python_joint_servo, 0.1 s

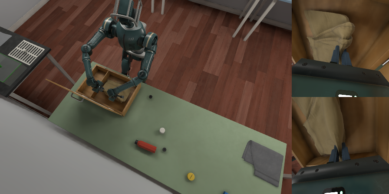R joints 86 11 -103 53 -70 80 -48, 546 -62 893, -20 14 -97, 98 -3 -21, 10. L joints 77 15 -83 52 92 -90 -54, 553 92 891, -22 -14 -97, 98 -2 -21, 9. Torso joints 411. Base. Camera 943 640 2235, -35 -20 -91, -45 89 -1
right.servo_j([1.509, 0.200, -1.806, 0.934, -1.223, 1.401, -0.845])
right.gripper.move(0.010)
left.servo_j([1.350, 0.253, -1.455, 0.909, 1.611, -1.574, -0.938])
left.gripper.move(0.009)
torso.move(0.411)
base.move(0.000, 0.000, 0.000)

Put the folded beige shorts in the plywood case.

right.servo_j([1.492, 0.192, -1.823, 0.923, -1.281, 1.312, -0.851])
right.gripper.move(0.006)
left.servo_j([1.331, 0.245, -1.460, 0.888, 1.556, -1.485, -0.964])
left.gripper.move(0.005)
